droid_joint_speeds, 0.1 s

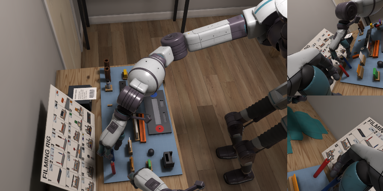R joints 99 6 -67 72 49 -63 21, 875 227 102, 7 6 -100, 77 64 9, 24, tips 22 36 153, 34 80 154, 9 80 154. L joints 94 70 -54 89 109 -62 -39, 768 437 204, 12 -14 -98, -63 76 -18, 32, tips 22 -32 154, 33 -84 154, 9 -85 155. Torso joints 405. Base. Camera 828 760 1167, -9 -60 -79, -99 13 1

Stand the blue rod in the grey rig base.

[0.00, 0.00, 0.00, 0.00, 0.00, 0.00, 0.00, 0.85, 0.001, 0.019, 0.000, 0.000, -0.018, 0.000, 0.000, -0.018, 0.000, 0.00, 0.00, 0.00, 0.00, 0.00, 0.00, 0.00, 0.72, 0.000, 0.000, 0.000, 0.000, 0.000, 0.000, 0.000, 0.000, 0.000, 0.000, 0.000, 0.000, 0.00]
